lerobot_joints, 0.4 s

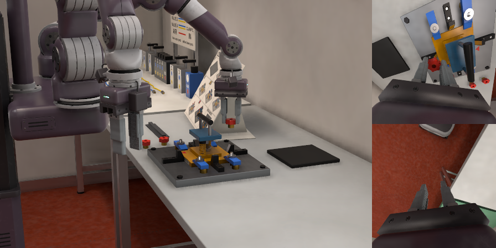R joints 81 8 13 126 0 32 -20, 109 -475 251, 0 -1 -100, 87 49 0, 34. L joints -18 50 18 63 0 49 77, 545 27 146, 0 0 -100, -86 51 0, 31. Torso joints 821. Base. Camera -137 -1584 592, 31 92 -26, 95 -32 -1
{"right_j1.pos": 80.6, "right_j2.pos": 8.3, "right_j3.pos": 13.3, "right_j4.pos": 126.2, "right_j5.pos": 0.1, "right_j6.pos": 31.9, "right_j7.pos": -20.3, "right_grip.pos": 36, "left_j1.pos": -18.3, "left_j2.pos": 50.1, "left_j3.pos": 18.4, "left_j4.pos": 62.7, "left_j5.pos": 0.3, "left_j6.pos": 48.7, "left_j7.pos": 77.4, "left_grip.pos": 33, "t1.pos": 820.5, "forward.pos": 0.0, "left.pos": 0.0, "turn_left.pos": 0.0}

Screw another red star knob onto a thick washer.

{"right_j1.pos": 80.6, "right_j2.pos": 8.3, "right_j3.pos": 13.3, "right_j4.pos": 126.2, "right_j5.pos": 0.1, "right_j6.pos": 31.9, "right_j7.pos": -20.2, "right_grip.pos": 36, "left_j1.pos": -23.0, "left_j2.pos": 49.9, "left_j3.pos": 18.6, "left_j4.pos": 62.9, "left_j5.pos": 0.3, "left_j6.pos": 48.2, "left_j7.pos": 123.7, "left_grip.pos": 22, "t1.pos": 820.5, "forward.pos": -0.2, "left.pos": 0.0, "turn_left.pos": 0.0}
